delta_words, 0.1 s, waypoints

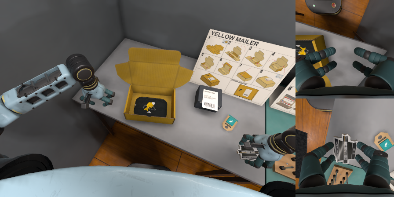R 411 573 89, 0 100 -1, 4 1 100, 52, tips 19 -33 131, 19 35 131, -19 35 131, -19 -33 131. L -214 531 299, 0 100 0, -99 0 13, 36, tips 19 26 110, 19 -26 110, -19 -26 111, -19 26 111. Base. Head 6 59. Camera 1468, 0 86 51, 100 0 0

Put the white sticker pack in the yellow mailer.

R left 35 up 31 away 42 tipaway 0 close 15t500510499i500485497m500484497r500514497 L away 1 cw 1 open 1t500502500i500500500m500500501r500501500 B500500500 E501500
